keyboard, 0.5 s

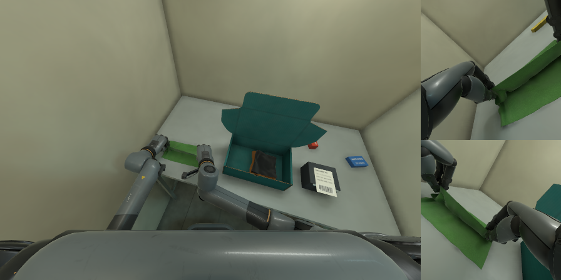R -52 629 358, -14 91 38, -1 -38 92, 0, tips 16 39 125, 24 52 125, 6 50 125, -14 42 56. L -233 625 410, 2 91 41, -26 40 -88, 0, tips 14 -41 124, 24 -52 125, 6 -51 125, -13 -48 121. Base. Head 0 54. Camera 678, 0 81 58, 100 0 0

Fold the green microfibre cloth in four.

R> a6 f17 s21 i2 e1 L> a6 f17 s22 i2 l1
